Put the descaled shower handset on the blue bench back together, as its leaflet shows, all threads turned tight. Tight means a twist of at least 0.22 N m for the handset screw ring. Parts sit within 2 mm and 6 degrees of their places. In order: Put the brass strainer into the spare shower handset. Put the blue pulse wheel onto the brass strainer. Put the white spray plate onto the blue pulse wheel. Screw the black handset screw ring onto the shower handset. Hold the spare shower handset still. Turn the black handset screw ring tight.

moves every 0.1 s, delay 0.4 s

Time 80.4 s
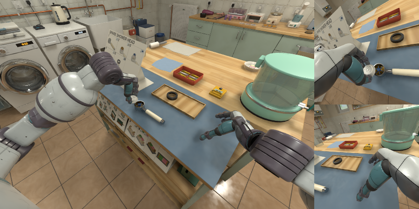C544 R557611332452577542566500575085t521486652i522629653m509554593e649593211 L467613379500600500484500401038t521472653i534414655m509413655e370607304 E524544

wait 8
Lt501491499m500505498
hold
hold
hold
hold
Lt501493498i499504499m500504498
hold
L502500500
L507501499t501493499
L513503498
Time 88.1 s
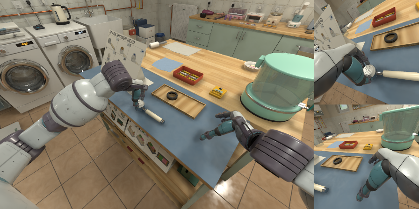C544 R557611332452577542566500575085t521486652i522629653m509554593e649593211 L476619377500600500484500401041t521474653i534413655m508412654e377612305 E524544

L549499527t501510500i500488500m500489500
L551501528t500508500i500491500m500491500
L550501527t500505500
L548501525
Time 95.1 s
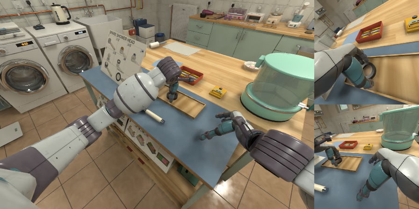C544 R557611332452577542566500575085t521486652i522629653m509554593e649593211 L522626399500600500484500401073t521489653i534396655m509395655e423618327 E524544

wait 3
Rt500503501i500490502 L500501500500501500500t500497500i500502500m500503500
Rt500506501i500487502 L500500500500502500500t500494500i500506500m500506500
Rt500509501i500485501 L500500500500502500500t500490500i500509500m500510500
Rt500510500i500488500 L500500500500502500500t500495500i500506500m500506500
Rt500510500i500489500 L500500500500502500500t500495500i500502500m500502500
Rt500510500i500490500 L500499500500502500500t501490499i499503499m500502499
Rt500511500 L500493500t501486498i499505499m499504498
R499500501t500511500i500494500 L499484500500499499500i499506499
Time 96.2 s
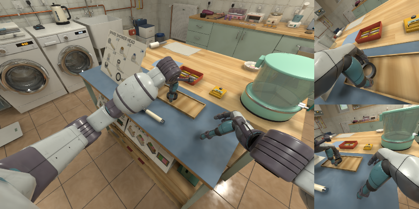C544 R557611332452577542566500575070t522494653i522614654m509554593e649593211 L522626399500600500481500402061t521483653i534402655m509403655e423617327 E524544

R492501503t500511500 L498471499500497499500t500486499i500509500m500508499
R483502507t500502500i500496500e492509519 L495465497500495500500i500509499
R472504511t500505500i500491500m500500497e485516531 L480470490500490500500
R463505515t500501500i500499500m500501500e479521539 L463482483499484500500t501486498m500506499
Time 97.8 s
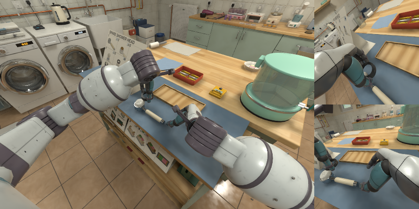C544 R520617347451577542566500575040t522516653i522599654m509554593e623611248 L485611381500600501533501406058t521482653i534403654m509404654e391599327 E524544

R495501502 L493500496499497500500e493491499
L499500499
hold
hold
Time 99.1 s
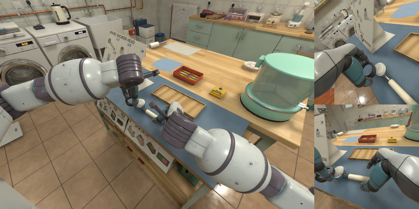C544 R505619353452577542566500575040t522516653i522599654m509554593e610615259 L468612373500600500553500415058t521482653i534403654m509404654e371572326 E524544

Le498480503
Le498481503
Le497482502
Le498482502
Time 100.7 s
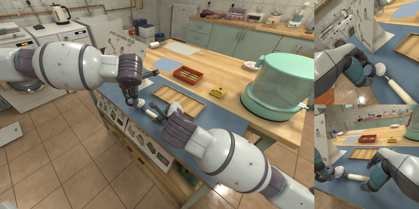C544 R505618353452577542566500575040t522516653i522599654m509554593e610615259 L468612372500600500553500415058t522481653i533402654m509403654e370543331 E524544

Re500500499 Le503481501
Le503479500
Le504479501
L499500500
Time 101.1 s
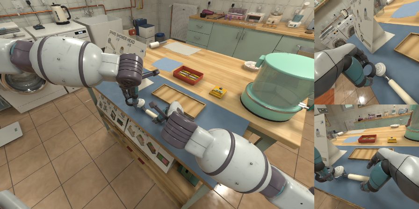C544 R505618353452577542566500575040t522516653i522599654m509554593e610615259 L468611372500600500553500415058t521482653i533402654m509403654e371534332 E524544

hold
hold
hold
R498505501 L507502504
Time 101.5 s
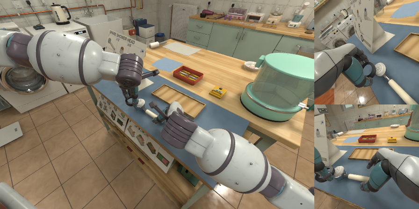C544 R505618353452577542566500575040t522516653i522599654m509554593e610615259 L468612372500600500553500415058t521482653i533402654m509403654e372528332 E524544

R497510502 L513504508
R496514503 L517506511e519496513
R496513504 L517507511e520497513
R495512503 L513509508e515498510
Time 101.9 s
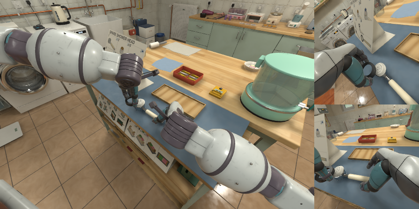C544 R505619353452577542566500575040t522516653i522599654m509554593e610615259 L468612372500600500553500415058t521482653i533402654m509403654e373527332 E524544

R496509502 L507511504
R497510501 L502512501
R498507502 L501509501
R498506501e500500500 L500509500
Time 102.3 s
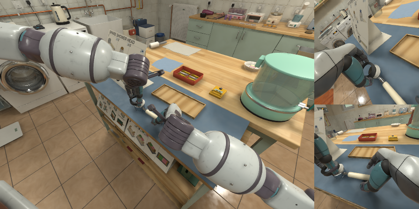C544 R504623354452577542566500575040t522516653i522599654m509554593e608617258 L474614376500600500553500415058t521482653i533402654m509403654e379526336 E524544

R499504501t499500500 L500509500
Ri499500500 L500509500
Rt498500500
hold
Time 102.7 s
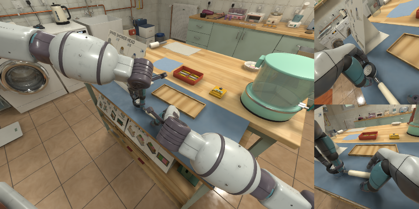C544 R502626355451577542566500575040t522517653i522599654m509554593e607619258 L476618377500600500553500415058t521482653i533402654m509403655e382527339 E524544

R499504501500500500500
Rt498500500
hold
Rt498500500 L499501501
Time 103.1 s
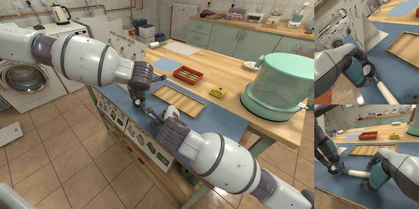C544 R502626355451576542566500575040t522517653i521599654m509554593e608618258 L476620377500600500553500415059t521481653i533402654m509403655e383528339 E524544

Rt497500500
Ri500500501
hold
Rt497501500
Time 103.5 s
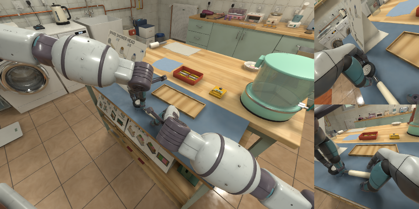C544 R502626355451576543566500575040t522517653i521599654m509554593e607618258 L476620377500600500553500415059t521481653i533402654m509403655e383528339 E524544

Ri500501500
R500503500t499503500i500496499 L500501501500503500500
R500500501t499507500i500492499 L499501501500507500500
R500498501t500510500i501489500 L499501501500512500500
Rt499511500i501489500 L499501501500518500500e481500488
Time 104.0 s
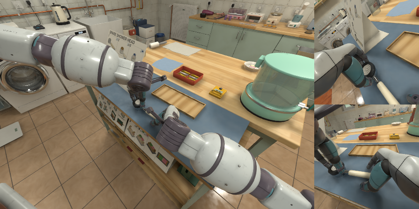C544 R502626355451576543566500575039t522517653i521599655m509554593e607618258 L476621377500600500553500415059t521481653i533402654m509403655e382528339 E524544

Rt500510500i501489500 L499501500500529500500
Rt500510500i501489500 L499501500500543500500e458505469
Rt500510500i501489500 L498501500500551499500
Rt500510500i500496500 L498501501500550499500e458508463
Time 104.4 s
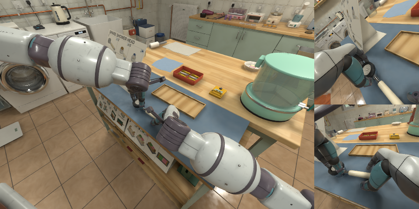C544 R502626355451576542566500575028t521524653i522590655m509554593e607618258 L476621377500600500542500409059t521481653i533402654m509403655e378528336 E524544

Rt500508500i501496500 L499501501500546498500
Rt500501499i500497499m500500499 L500501501499540498500
Rt501505498i502490498m500500497e500500499 L499501501499535498500e485502484
Rt501510496i502486495m500499496 L499501501499532499500
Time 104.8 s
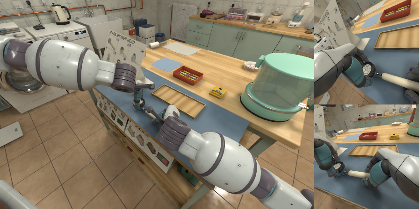C544 R502626355451576542566500575009t521536653i524577655m509554593e607618258 L475621378499600500484500401058t521481653i533402654m509403654e363531324 E524544

Rt501512496i502487496m500500496 L500502500500531499500
Rt501514496i502486496m500500496 L500502501499529499500
Ri502487496m500500496 L499501501499528499500e500507501
Rm500500496 L500501501499528500500e501512504
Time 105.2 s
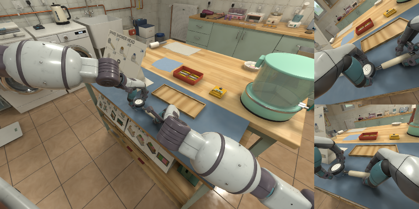C544 R502626355451576542566500575008t521537653i524576655m509554592e607618258 L475621378499600500439499420058t521481653i533402654m509403654e356532318 E524544

Rm500500496 L500502501499528500500
L500502501499530500500
Rm500500496 L500502501499533500500t499486499i500508500m500507498
L500502501499535500500
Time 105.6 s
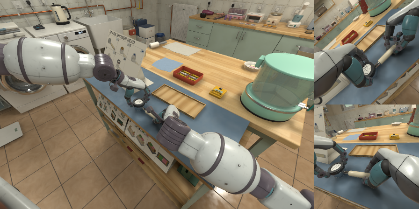C544 R502626355451576543566500575007t522537653i524574655m509554587e607618258 L475621378499600500412500452058t522481653i533402654m509403654e356532317 E524544

R500500500 L501502501499537500500
Rm500501498 L501502501499542500500
L501502501499549501500e536501531
L501502501499554501500
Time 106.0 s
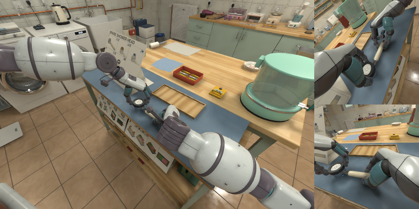C544 R502626355451576543566500575007t522537653i524574655m509554582e607619258 L475621378500600501400500498058t522481653i534402654m509403654e360536322 E524544

L501502501500558502500e552496537
L501502500500559502500
L501501500500560502500e553496531
L501501500499560502500e551496527
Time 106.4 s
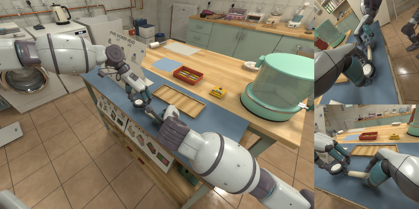C544 R502626355452576543566500575007t522537653i524574655m509555579e607619258 L476621378501600501417500556058t521481653i534402655m509402654e373537333 E524544

L501500501500559503500
L501500500501551503500e535493515
L501500500501541502500
L500500500501524502500
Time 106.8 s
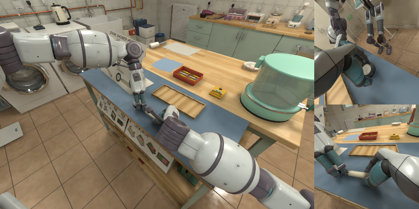C544 R502626355451576543566500575007t522537653i524574654m509555579e607619258 L476621378502600500485500599058t520481653i534402655m509403654e392536345 E524544

L500501500501510502500
Lt503486498
hold
Lt503489498i499506499m500506499
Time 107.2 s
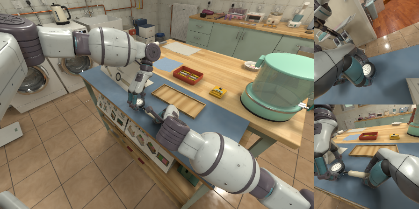C544 R502626355451576543566500575007t522537653i524574654m509555579e607619258 L476621378501600499549500587058t519481653i534402655m509403654e402535349 E524544

L499499501500499500500t501496500i500502500m500502500
L499499501500498500500t499500500i500499500m500499500
L500498501t500501500
L500497500501496499500i500499500m500499500
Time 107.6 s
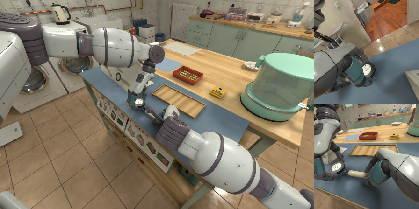C544 R502626355451576543566500575007t522537653i524574654m509555579e607619258 L476621378500600500553500585058t520481653i534402655m509403654e403534349 E524544

L500498500501487499500t500501500i500499500m500499500e493497497
L500499500500475500500t500502500i500497500m500498500
L500500501500461500500t501507500i500494500m500493500
L499501501500449499500t502506500e467507486
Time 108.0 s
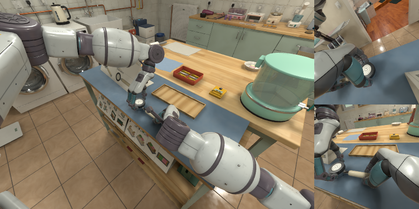C544 R502626355451576543566500575007t522537653i524574654m509555579e607619258 L476621378500600500551501586062t519483653i534401655m509401654e403534349 E524544

L498500501500442499500t502503500i500498500m500496500
L498499501500440499500m500500501e452504475
L498499500500441498500e449500470
L498500500500441498500m500501500
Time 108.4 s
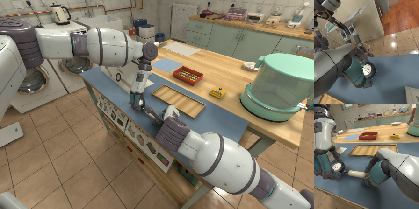C544 R502626355451576543566500575007t522537653i524574654m509555579e607619258 L476621378499600501502499600073t520488653i534396655m509395654e395536346 E524544

L498499500500443497500e450500464
L498501499500446497500
L499499499501452497500
L499499499501459498500
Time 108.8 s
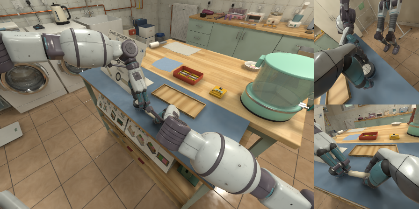C544 R502626355451576543566500575007t522537653i524574654m509555579e607618258 L476621379498600501428498569073t521489653i534396655m509395655e376536335 E524544

L499500499501464499500e477497478
L500499499501466499500
L500499499501467499500
L500500498501469499500
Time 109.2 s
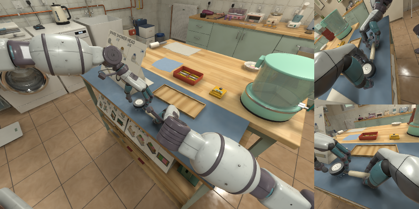C544 R502626355451576543566500575007t522537653i524574654m509555579e607619258 L476621379499600500401499514073t521489653i534396655m509395654e364536326 E524544

L500500499501470499500
Re500500501 L500500498501470499500e492511492
L500500499501468500500e494515494
L500501499501467500500
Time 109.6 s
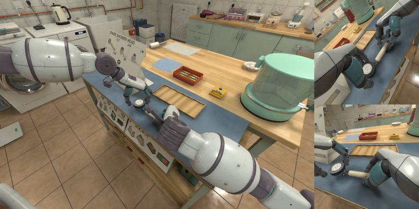C544 R502626355451576543566500575007t522537653i524574654m509555579e607619258 L475621378499600499407499462073t521489653i534396655m509395654e356536317 E524544

L501500500501467500500
L501499500501464500500
L500499499501460501500
L501499499501457501500e525499526
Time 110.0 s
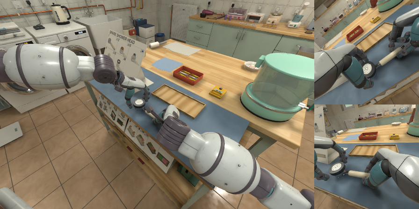C544 R502625355451576543566500575007t522537653i524574654m509555579e607618258 L475620378500600499433499426073t521489653i534396655m509395654e354539315 E524544

L501500499501452501500
L502500500501447501500e547498541
L502501499500451502500
L502499500500460502500
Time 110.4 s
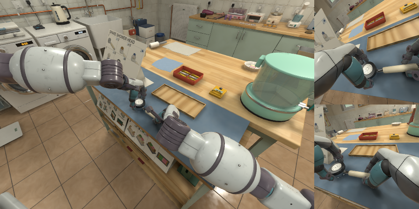C544 R502625355452576543566500575007t522537653i524574654m509555579e607618258 L475620377501600499473499404073t521489653i534396655m509395654e357540319 E524544

L500499500500476503500
L500500499
L500500500500498502500
hold
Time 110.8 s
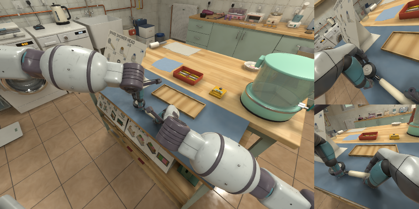C544 R502626355451576543566500575007t522537653i524574654m509555579e607618258 L475621377502600499540499408073t521489653i534396655m509395654e372541332 E524544

Lt500498500i500501500m500501500
L500500500500501500500t500495500i500505500m500505500
L501501500500502500500t500491500i500508500m500508500
L501501500500502500500t500489500i500510500m500510500
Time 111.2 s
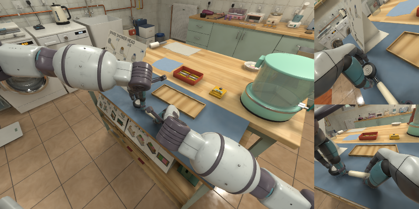C544 R502626355451576543566500575007t522537653i524574654m509555579e607618258 L475621378500600500553500415073t521489653i534396655m509395654e379541337 E524544

L501501500500503500500t500499500i500499500m500499500
L500501501500512500500t501496500i499499500m500498500e489495493
L499501501500524500500t501490499i499502499m500501499
L498501501500539500500t501487499i499505499m500504499
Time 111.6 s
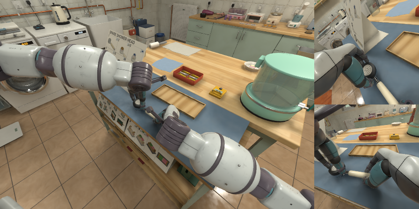C544 R502626355451576543566500575007t522537653i524574654m509555579e607618258 L476621377500600500551500414061t521484653i534403655m509403654e379542337 E524544

L498500501500549499500m500504499e455500463
L497500501500551499500t500485498i500508499m500507499
L497500501500548498500
L498500501500544498500e472501471
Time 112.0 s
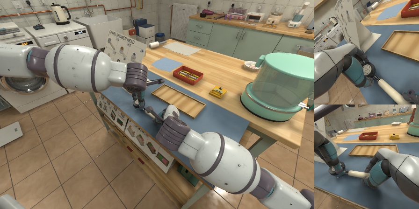C544 R502625355451576543566500575007t522537653i524574654m509555579e607618258 L476621377499600499530500405060t522483653i533402654m509402654e375540335 E524544

L498500502500539498500e480495479
L499500502500535498500
L499500502500533499500
L499500502500531499500
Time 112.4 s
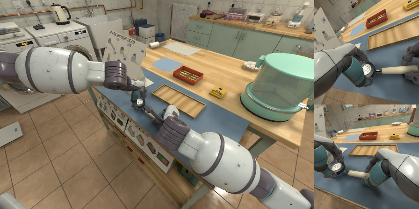C544 R502626355451576543566500575007t522537653i524574654m509555579e607618258 L476621378499600499463499407058t523481653i534402654m509403654e360541322 E524544

L499500502499531499500e500496501
L499500502499530499500
L499500502499530499500
L500500502500531500500
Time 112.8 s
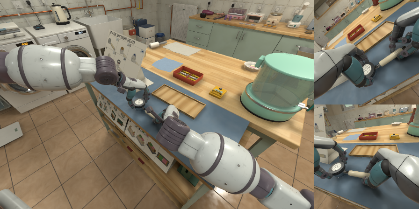C544 R502626355451576543566500575007t522537653i524574654m509555579e607619258 L476621378499600500423499436058t523481653i534402654m509403654e354539316 E524544

L500500502500534500500e512509513
L500500502499537500500
L500500502499540500500
L501500502499546500500
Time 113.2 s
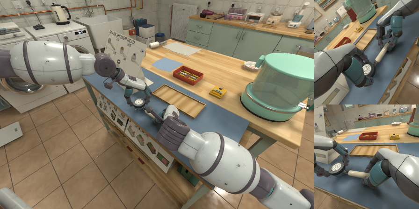C544 R502626355451576543566500575007t522537653i524574654m509555579e607618258 L476621378500600500404500473058t523481653i534402654m509402654e356538317 E524544

L501500501499551501500e538504533
L502500501499556501500
L502500501499558501500e552500537
L502500500499559502500
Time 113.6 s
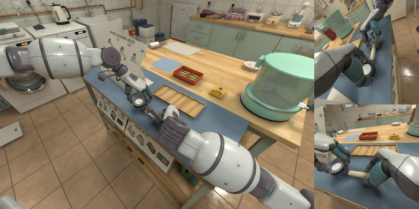C544 R502626355452576543566500575007t522537653i524574654m509555579e607618258 L476621378500600501406500534058t523481653i534402654m509402654e365542327 E524544

L501499500500558502500e551492530
L501500499500550502500
L501499500500538502500e530492515
L500500500500521502500
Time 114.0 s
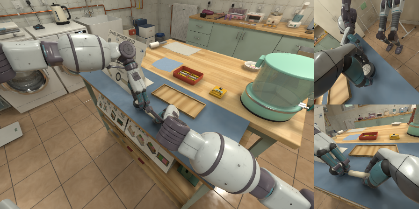C544 R502626355452576543566500575007t522537653i524574654m509555579e607619258 L476621378502600501450500586058t522481653i534402654m509402654e378544337 E524544

L500499500500508502500
hold
hold
hold
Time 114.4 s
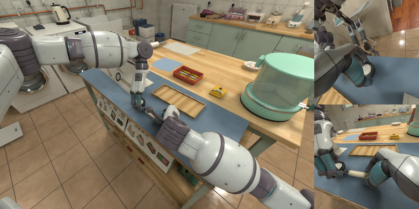C544 R502626355452576543566500575007t522537653i524574654m509555579e607618258 L477621378502600500510500599058t522481653i534402654m509402654e393541346 E524544

hold
hold
L500498500
hold
hold
